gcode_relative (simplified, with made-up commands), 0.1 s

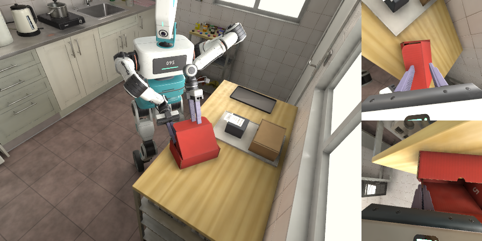R 480 -90 108, 95 -3 -31, 5 100 6, 2. L 456 31 198, 50 1 -87, 87 1 50, 50. Base. Camera 1111 -421 932, -64 35 -69, 41 91 8

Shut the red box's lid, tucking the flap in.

T1 G91 G1 X0.0 Y0.0 Z0.0 A0.0 B0.0 C0.0 S16.2
T2 G91 G1 X2.1 Y-0.2 Z-2.5
